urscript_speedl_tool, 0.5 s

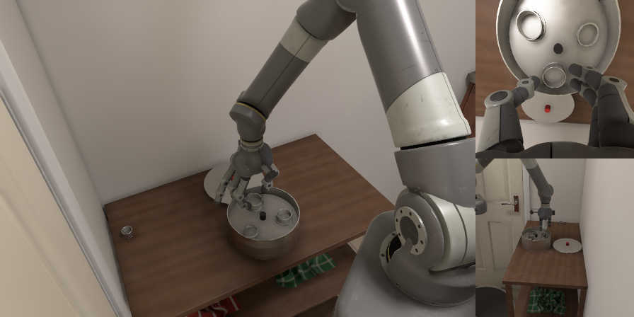R 12 759 748, 0 100 0, -88 0 -47, 57, tips 0 -40 176, 30 34 178, 0 40 179, -30 100 174. Base. Camera 870, -3 64 76, 100 4 0

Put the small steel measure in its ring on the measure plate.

speedl(in_tool([-0.090, 0.235, -0.015, -0.01, -0.05, -1.03]), a=5)
rq_move(197)
set_thumb([0.000, 0.014, -0.003])
set_index([0.000, -0.012, 0.000])
set_middle([0.000, -0.017, -0.002])
set_ring([0.000, 0.019, -0.014])
set_base([0.000, 0.000, 0.000])
